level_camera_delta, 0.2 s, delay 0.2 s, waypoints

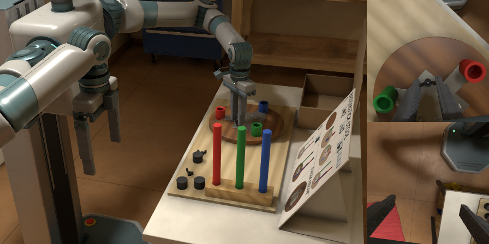R -196 614 937, 0 100 0, 30 0 95, 128. L 181 881 1549, 0 100 0, -54 0 84, 31. Base. Camera 944, -1 50 87, 100 2 0

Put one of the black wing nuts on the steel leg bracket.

R500500499 L500509500500502500470 B500500500
